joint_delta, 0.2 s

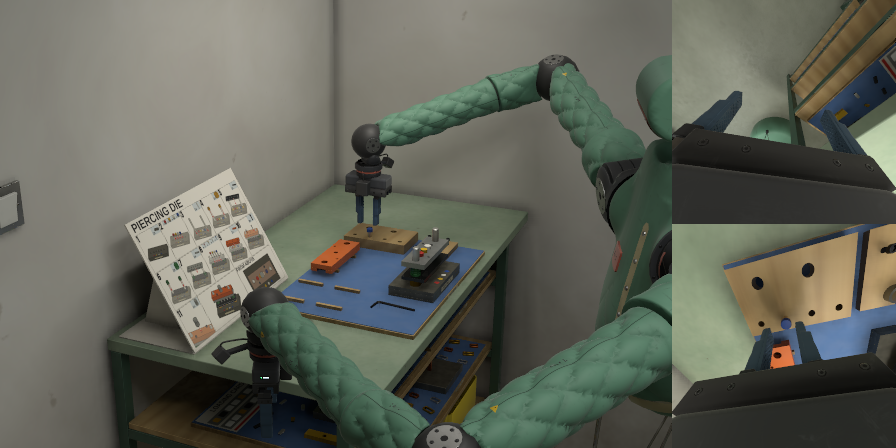R joints -8 104 -6 105 101 -73 -52, 608 -694 87, 0 0 -100, -91 42 0, 32. L joints 71 33 -75 95 74 -96 59, 814 91 -3, 0 0 -100, 0 -100 0, 110. Torso joints 585. Base. Camera 681 1643 960, 0 -94 -35, -100 0 0

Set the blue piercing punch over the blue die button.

R499500502500500500500500 B500500500
